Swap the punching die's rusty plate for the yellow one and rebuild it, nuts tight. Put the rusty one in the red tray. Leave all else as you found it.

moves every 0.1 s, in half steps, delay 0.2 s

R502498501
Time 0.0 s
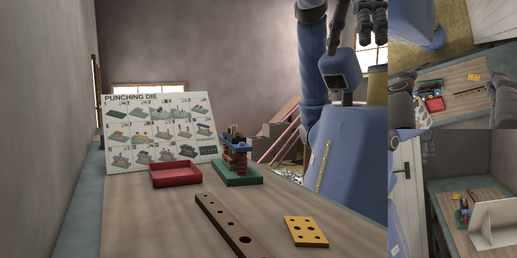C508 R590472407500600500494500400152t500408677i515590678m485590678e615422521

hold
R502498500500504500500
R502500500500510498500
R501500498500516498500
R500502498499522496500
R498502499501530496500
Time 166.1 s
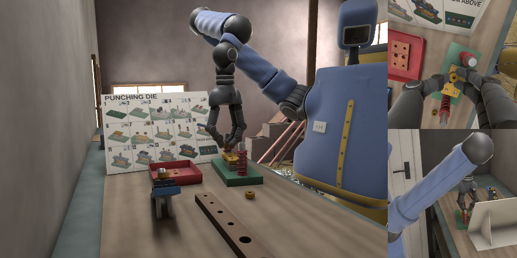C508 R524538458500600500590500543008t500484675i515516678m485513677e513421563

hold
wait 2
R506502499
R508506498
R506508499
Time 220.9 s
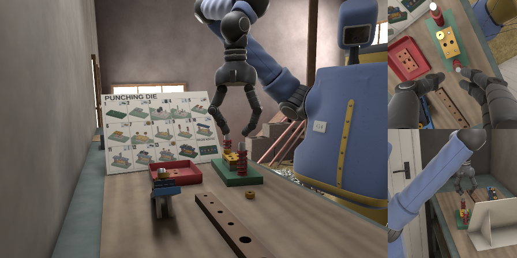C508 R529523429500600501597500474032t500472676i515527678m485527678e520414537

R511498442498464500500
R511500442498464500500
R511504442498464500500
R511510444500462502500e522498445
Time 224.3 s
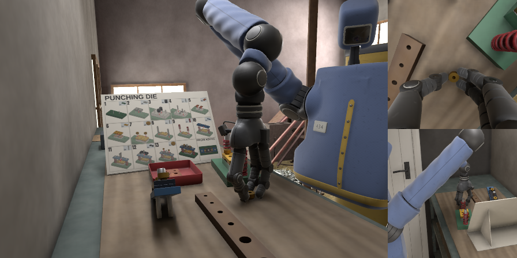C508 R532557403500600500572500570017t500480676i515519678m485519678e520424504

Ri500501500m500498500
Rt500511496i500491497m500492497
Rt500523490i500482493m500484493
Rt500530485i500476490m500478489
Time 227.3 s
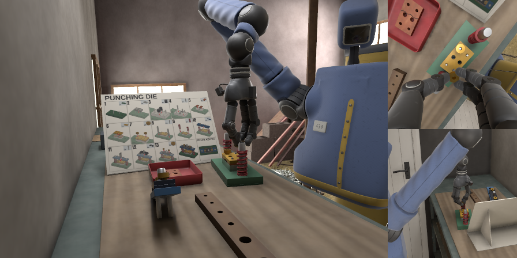C508 R534535443500600500572500570008t500484675i515516677m485514677e523410548

hold
R502498500
hold
R502498500i500476489
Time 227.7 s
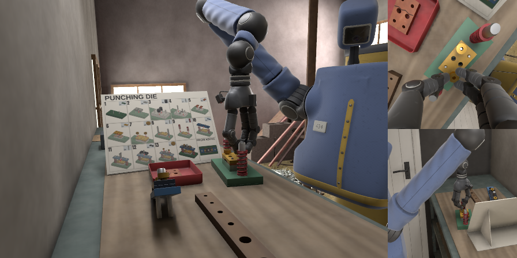C508 R534539443500600500572500570008t500484675i515516677m485514677e521412547

hold
hold
R504504499
R504510501
R504512501
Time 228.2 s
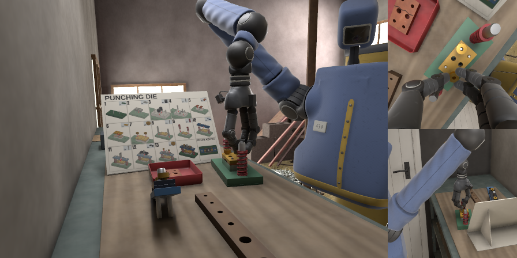C508 R534539443500600500572500570008t500484675i515516677m485514677e521412547

R504510499
hold
hold
hold
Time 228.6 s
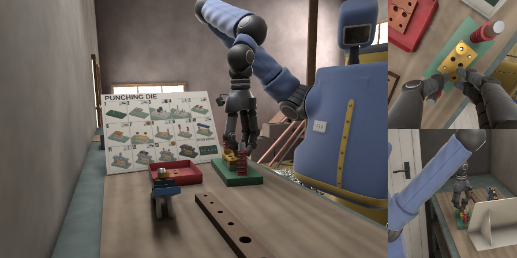C508 R534542444500600500572500570008t500484675i515516677m485514677e520413546

hold
R502498500499518502500e499500504
R502498500499536502500
R502498501500550500500
R502498500500560500500e486514503
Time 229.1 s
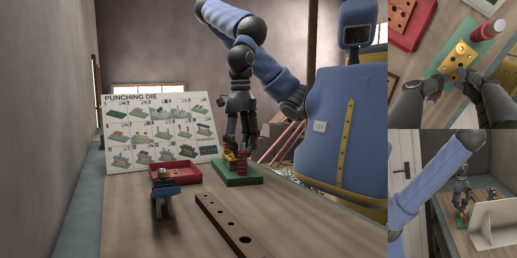C508 R534542444500600500575500566008t500484675i515515677m485514677e520413546

R502498501500568500500
R502498501500570500500e488512503
R502498501500572500500
R502498501500574500500
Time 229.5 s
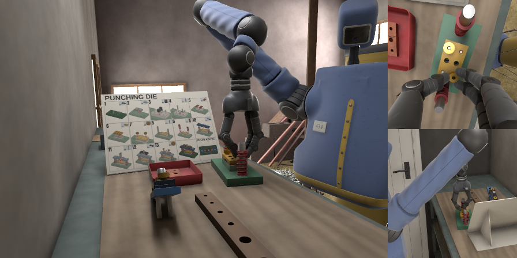C508 R534542444500600500595500530008t500483676i515515677m485513677e518415546

R504498501500574500500e486514503
R504498501500570500500
R504498499500564502500
R504498499502556500500t500520491i500483493m500484493e492510500
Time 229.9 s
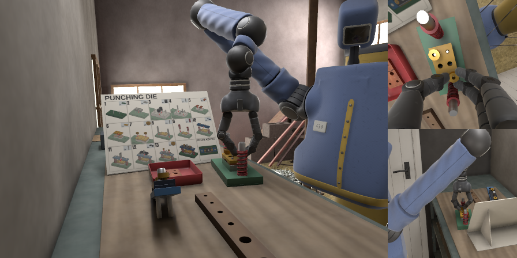C508 R534542444500600500597500477008t500483676i515515677m485513677e515418547

R504498499502544500500t500507497i500494498m500494498
R502498501500532500500t500499500i500501500m500501500
R502498501500518500500t500498500i500502500m500502500
R502498500500500500500t500498500i500503500m500503500
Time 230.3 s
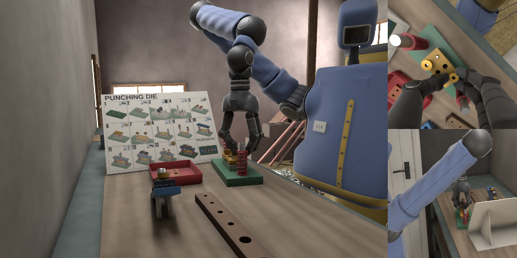C508 R534542444500600500580500440009t500482676i515515677m485513677e514419547

R501498498500464500500t500496500i500504500m500504500
R501496498500428502500t500494500i500507500m500508500e510488500
R501496498500408502500i500507500m500508500
R503498497500402500500t500498500i500504500m500505500e516484498
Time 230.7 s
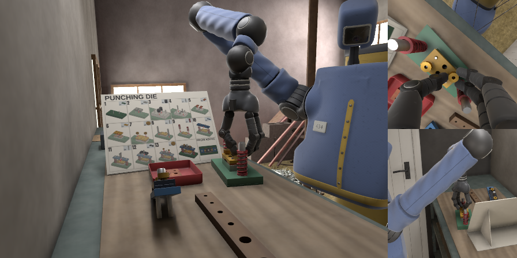C508 R534542444500600500582500442016t500479676i515518678m485517678e513420547

R503498495500400500500
R503498495500400500500t500500501e516482498
R503498495498400500500t500504500i500492500m500496500
R503498497498402500500i500491500
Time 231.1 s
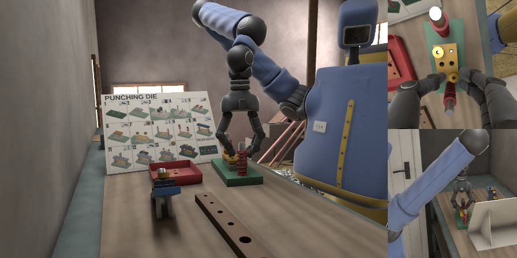C508 R534542444500600500600500508026t500475676i515524678m485524678e517416546

R504498499500426500500t500505500i500496500m500496500e510490500
R504498499500464502500t500504500i500501500m500496500
R503498497500508502500t500504500m500496500
R502500500500542500500t500504500m500496500
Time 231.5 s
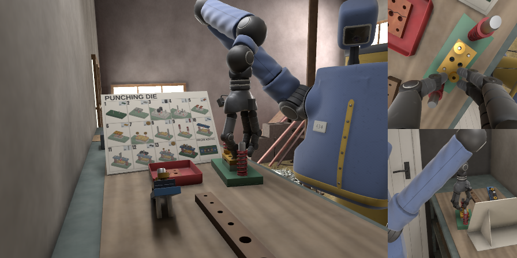C508 R534542444501600500574500567018t500479676i515518678m485520678e520413546

R500500502500570500500t500505498i500495499m500497499e483516506
R500498502500588500500t500516493i500485495m500489495
R502498501500598500500t500525487i500477491m500481491e481518505
R503498503500600500500t500525487m500481491
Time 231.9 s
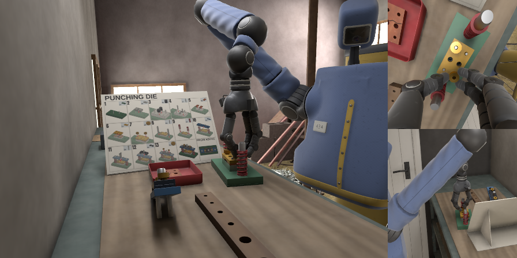C508 R534542444500600500588500548014t500482676i515520678m485517678e519414546

R505496503500600500500m500482493e483518504
R505496503500598500500t500524488
R505496503502588500500t500516493i500487495m500489496e486514503
R504496501502562500500t500504499i500497499m500497499
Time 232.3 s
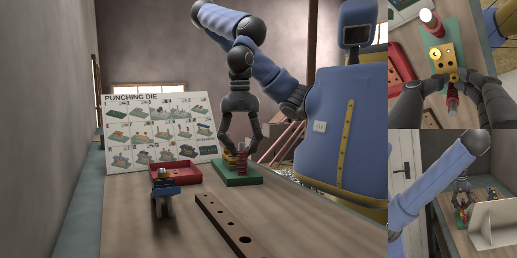C508 R533542444500600500598500478009t500484675i515517677m485515676e515418547

R506496501500536500500t500499500i500501500m500501500
R504496499500516500500t500498500i500502500m500502500
R504496499500494500500t500497499i500503500m500503499
R503496497500456500500t500497499i500504499m500504499e506492501
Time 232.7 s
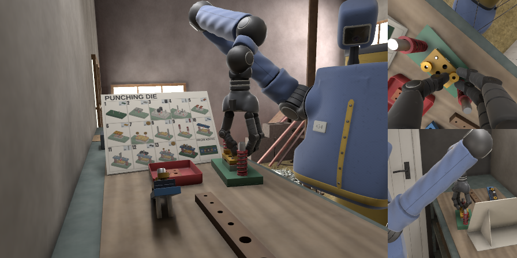C508 R534542445500600500576500436012t500482676i515518678m485516677e513420547

R501496498500424500500
R501498498500406502500t500498500i500502500m500502500e514486499
R503498495500400500500t500498501i500501501m500502501
R503498495500400500500t500497501i500501501m500503501e514486499
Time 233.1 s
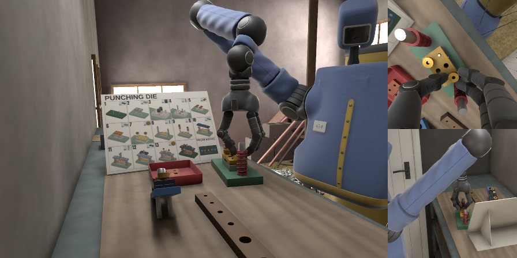C508 R534542444500600500591500458019t500479675i515521677m485520676e514418547

R501498498500400500500t500500501i500499501m500501502
R503498497498400500500t500504500i500496500m500498501e514484499
R503498497498404500500t500504500i500495500
R503498497498434500500t500504500i500495500m500495500
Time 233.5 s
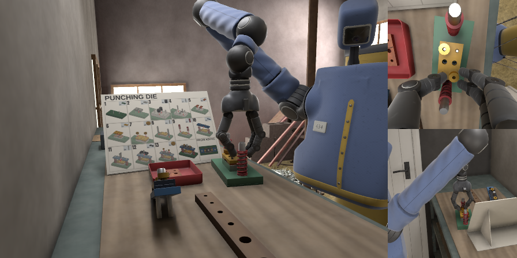C508 R534542444500600500596500529023t500477676i515523678m485522677e518415546

R504500499t500504500i500500501m500495500
R502500500500516502500t500501500i500499500m500499500
R502500500500548502500t500506497i500493497m500495498e494508499
R502500500500574500500t500514493i500486494m500489495
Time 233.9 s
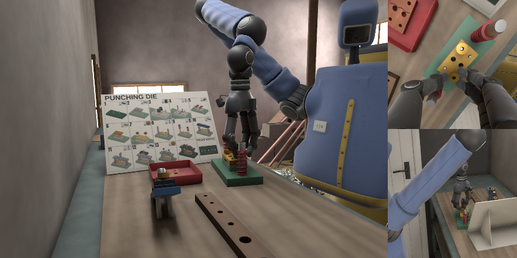C508 R534542444500600500572500570015t500481676i515520679m485518678e520413546

R502498501500590500500t500522489i500481492m500483492e483518504
R502498501500598500500t500525488i500479492m500481492
R502496501502602500500t500526487i500478491m500481492e483516504
R503496503500600498500m500481492
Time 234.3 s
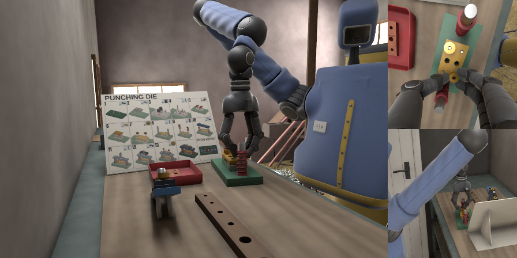C508 R534542444500600500596500529011t500483675i515517677m485516677e517415546

R505496503500596500500t500526487e485516506
R504496501500578500500
R506496499502542500500
hold
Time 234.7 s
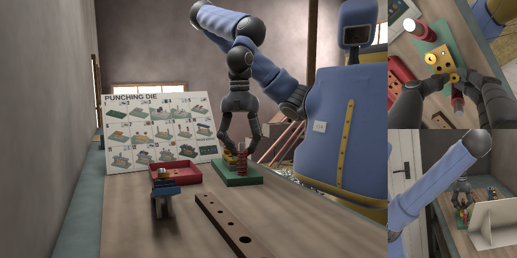C508 R533542444500600500591500458009t500484675i515517677m485515677e514419547

hold
R504496499500510500500t500521490i500483493m500485494
R504496499500520500500t500508497i500493498m500494498
R504494499500516502500t500499500i500501500m500501500
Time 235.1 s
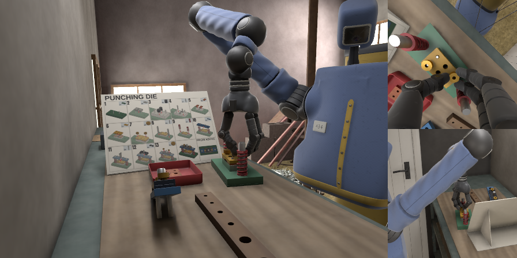C508 R534542445500600500581500442009t500484675i515517677m485515676e513420547

R504494499500500502500t500498500i500502500m500502500e505494503
R503494497500464500500t500497500i500503500m500503500e509490504
R503496497500428500500t500497499i500503499m500503499
R501498498500408500500e508490500
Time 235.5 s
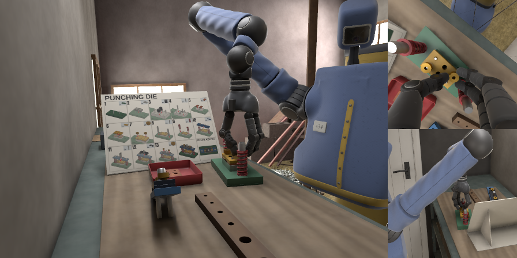C508 R534542445500600500576500435014t500481676i515519678m485517677e513420547

R501498498500402500500t500499500i500502500m500503500
R503498495498400500500t500498501i500502501m500503501e515484501
R503498497498400500500t500497502m500503502
R503498497500400500500t500502501i500496500m500498501
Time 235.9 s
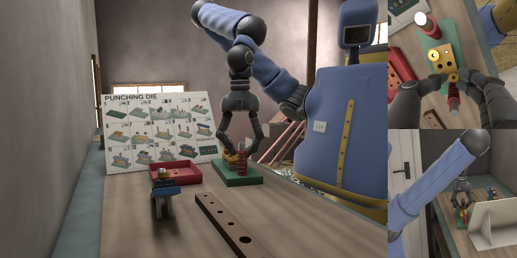C508 R534542444500600500599500489019t500478675i515521677m485520676e516417547

R503498497500400502500i500495500e514486497
R503500497500426502500t500504500m500495500
R504498499500466500500t500504500i500499500m500496500
R502500500500508500500t500499500m500501500
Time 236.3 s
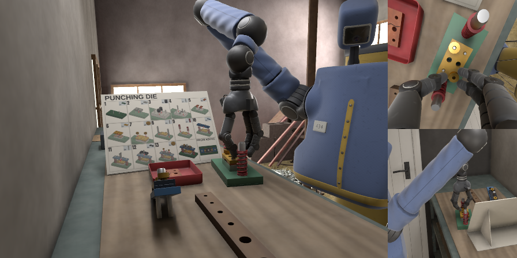C508 R534542444500600500581500558019t500479676i515520678m485520678e519414546

R500500500500542500500t500508497i500492498m500495498e491510504
R500498500500570500500t500516493i500486495m500488495
R502498501500588500500t500522490i500483493m500483493e483516506
R502498501500598500500t500524488i500481492m500481492
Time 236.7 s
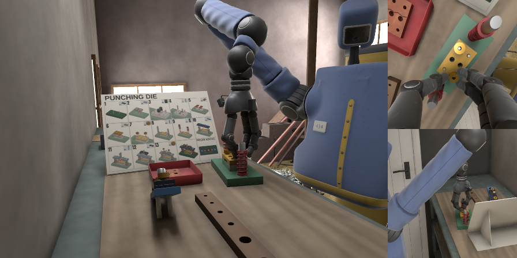C508 R534542444500600500580500560015t500481676i515519678m485519678e519414546

R502496501500600500500t500525487i500480491m500481492e483516504
R504496501500600500500
R504496501500598500500e484516504
R504496501500588500500t500516492i500487495m500488495
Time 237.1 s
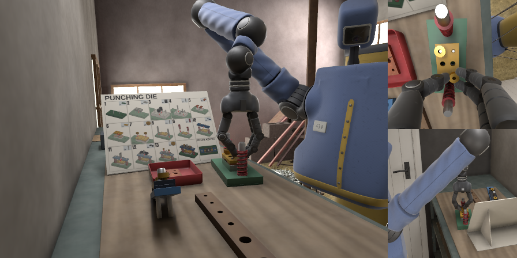C508 R533542444500600500600500496009t500484675i515516677m485515677e516417547

R504496499500562500500t500504498i500497499m500497499
R504496499500536500500t500499500i500501500m500501500
R504494499502516500500t500498500i500503500m500503500
R503494497500494500500t500498500i500504500m500504500
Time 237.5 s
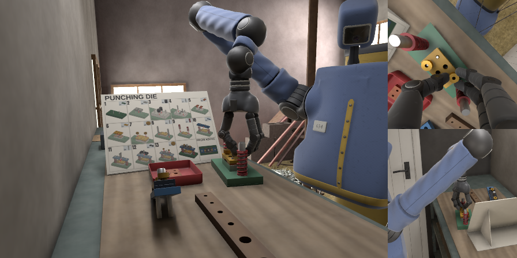C508 R534542445500600500580500440010t500483675i515516677m485515677e513420548

R501496498500458502500t500498500i500504500e510492500
R501496498500424502500m500503500
R501496498500406500500t500499499e514486499
R501498496500402500500
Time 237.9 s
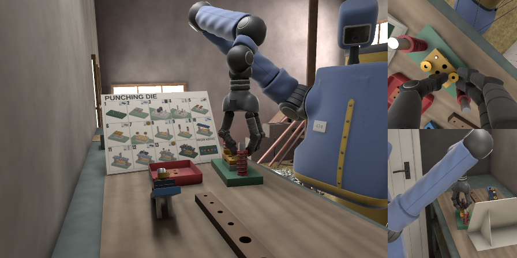C508 R534542445500600500583500444017t500479676i515520677m485519677e514419547

R503498497500400500500t500499500i500501500m500501500e514484499
R503500497500400500500t500499502i500499501m500500502
R503498497498400500500t500501502i500497501m500498501e514486499
R503498497498404500500t500502501m500497501
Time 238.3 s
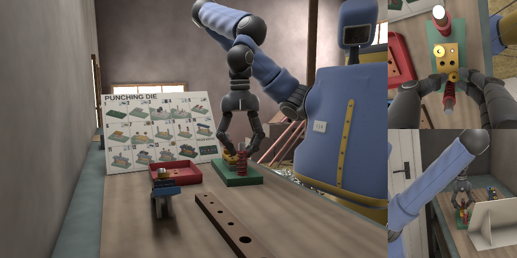C508 R534542444500600500599500511020t500478675i515521677m485520677e517416546

R503500497500434502500t500504500i500495500m500495500
Rt500502499i500498499m500499499
R502500500500516500500t500510496i500492497m500493497
R502498501500548500500t500518492i500485494m500486494e490510509
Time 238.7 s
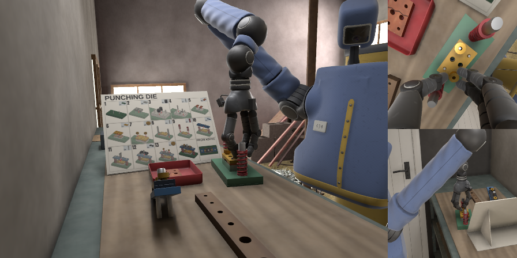C508 R534542444500600500573500568016t500480676i515519678m485518678e520413546

R502498501500574500500t500526487i500478491m500479491
R502496501500590500500t500526487i500479491m500479491e485516506
R502496501500598500500
R502496501500602500500m500481492e483518504
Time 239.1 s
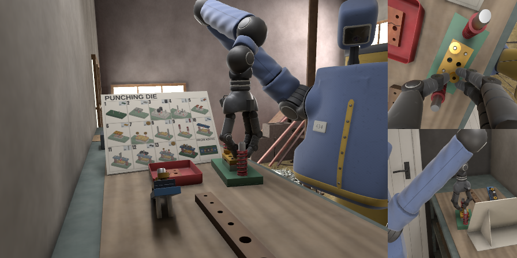C508 R534542444500600500589500545009t500484675i515516677m485515677e518415546

R504496501500600500500t500524488i500481492m500482493
R504496501500598500500e484516504
R504496501500584500500t500513494i500489496m500490496
R504496499500558500500t500501500i500499500m500499500
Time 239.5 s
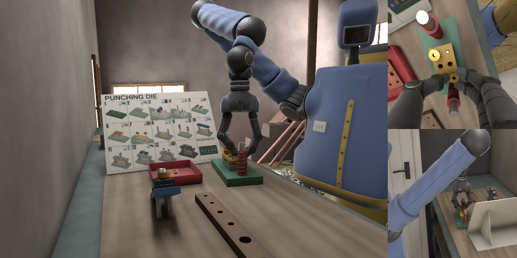C508 R534542444500600500597500474008t500484675i515515677m485515677e515418547

R504496499500530500500t500499500i500501500m500501500
R504494499500512500500t500498500i500503500m500503500
R501494498500486500500t500497499i500504499m500503499e504496499
R501496498500450500500t500497499m500504499
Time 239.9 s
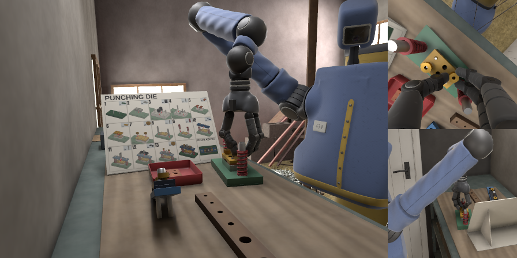C508 R534542445500600500576500435012t500482676i515517678m485516677e513420547

R501498498500420502500i500503500e512488497
R501500498500404502500i500503500
R503498495500400500500t500498501i500503501m500502501e516486498
R503496495500400500500t500498501m500502501
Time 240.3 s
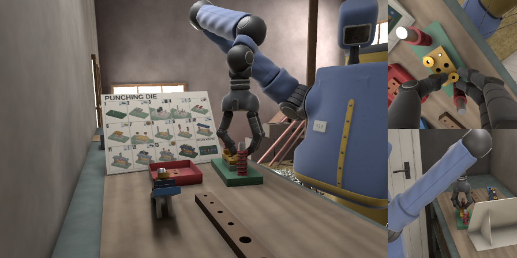C508 R534542444500600500592500461019t500479675i515520677m485520677e514418547

R503496497500400500500t500501502i500498501m500499502e516484498
R503498497500400500500t500503501i500496500m500497501
R503500497500408500500m500496500e512486497
R503500497498442500500t500505500i500495500m500495500
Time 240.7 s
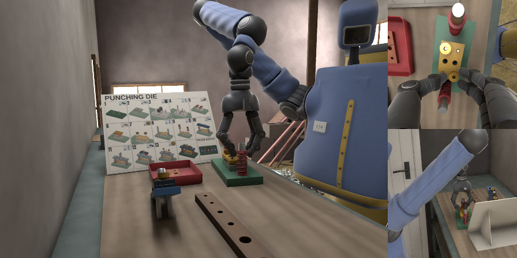C508 R534542444500600500594500533023t500477676i515523678m485522678e518415546

R504500499499482502500t500503499i500498499m500498499
R502500501500524502500t500511496i500492497m500492497
R502498500500554500500t500518491i500486494m500486494
R500498500500578500500t500516492i500488495m500488495e483516506
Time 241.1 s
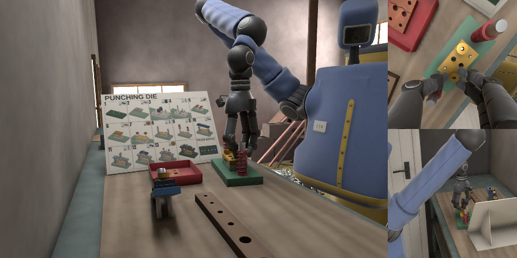C508 R534542443500600500572500570014t500482677i515519678m485518678e520413546

R500498502500592500500t500520490i500484494m500484494
R503496503500600500500t500523488i500481492m500481492e483518504
R503496503500602500500t500525487i500480491m500480491
R504496501500600500500i500479491m500480491e484516504
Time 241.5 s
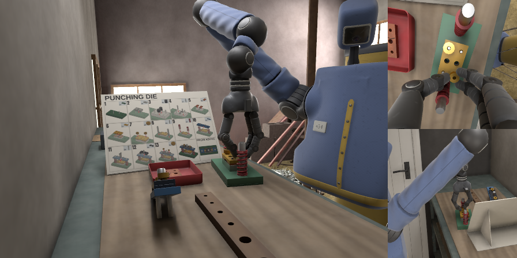C508 R534542444500600500597500525010t500484675i515517677m485516677e517416546

R504496501502596500500t500526487i500480492
R504496501502570500500
R504496499500534500500
Re501500504
